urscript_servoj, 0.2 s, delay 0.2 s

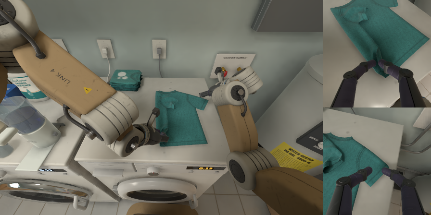R joints 44 -10 -12 88 63 -91 28, 590 -189 72, 62 18 -76, 27 -96 0, 20, tips 0 -19 146, 0 18 146. L joints 114 -1 -120 126 -54 -38 -88, 384 25 45, 56 -32 -77, -50 -87 0, 4, tips 0 11 146, 0 -10 146. Torso joints 456. Base. Head 3 46. Camera 106 4 476, 69 4 -72, 5 -100 0
servoj([0.7611, -0.1716, -0.2180, 1.5383, 1.0951, -1.5872, 0.4897]) # right
rq_move(215) # right
set_thumb([0.000, -0.019, 0.146]) # right
set_index([0.000, 0.018, 0.146]) # right
servoj([1.9934, -0.0110, -2.0980, 2.2013, -0.9426, -0.6699, -1.5414]) # left
rq_move(248) # left
set_thumb([0.000, 0.011, 0.146]) # left
set_index([0.000, -0.010, 0.146]) # left
set_torso([0.456])
set_base([0.000, 0.000, 0.0000])
set_head([0.0513, 0.7991])

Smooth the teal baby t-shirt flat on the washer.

servoj([0.7594, -0.1737, -0.2149, 1.5380, 1.0936, -1.5843, 0.4880]) # right
servoj([1.9620, -0.0206, -2.1222, 2.1826, -0.9238, -0.6991, -1.5593]) # left
rq_move(247) # left
set_thumb([0.000, 0.011, 0.145]) # left
set_base([0.000, 0.000, -0.0001])
